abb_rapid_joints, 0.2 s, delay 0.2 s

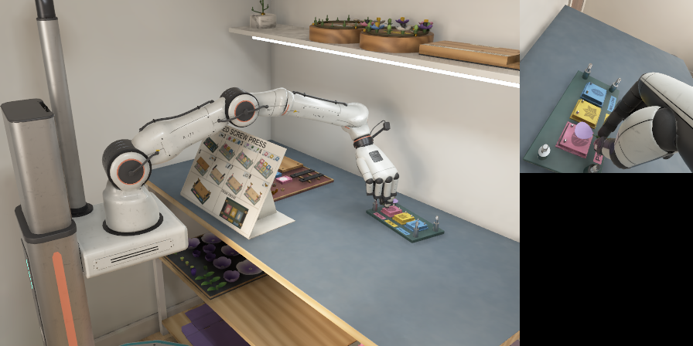R joints 7 63 44 -61 84 84, 830 -222 63, 15 2 -99, -17 -98 -4, 0, tips 21 58 176, 23 78 178, 9 64 89, -14 60 80, -31 60 72. Torso joints 516. Base. Camera -298 -1318 799, 47 79 -38, 86 -52 -1
MoveAbsJ [7.2,63.5,43.8,-61.4,84.1,83.6], vmax, fine, tool0;
g_MoveTo 0.0;
Set_thumb [21.4,57.5,176.1];
Set_index [23.0,77.8,177.8];
Set_middle [9.3,64.2,89.4];
Set_ring [-14.5,60.2,79.7];
Set_little [-31.2,59.7,72.2];
Set_torso [516.5];
Set_base [0.0,0.0,0.0];

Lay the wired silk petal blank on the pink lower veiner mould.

MoveAbsJ [7.1,63.2,44.4,-61.4,83.9,83.9], vmax, fine, tool0;
Set_thumb [22.3,65.8,173.5];
Set_index [24.0,70.3,175.3];
Set_middle [9.2,64.3,89.3];
Set_ring [-14.8,60.7,79.6];
Set_little [-30.5,59.7,72.0];
Set_base [0.1,-0.1,0.0];
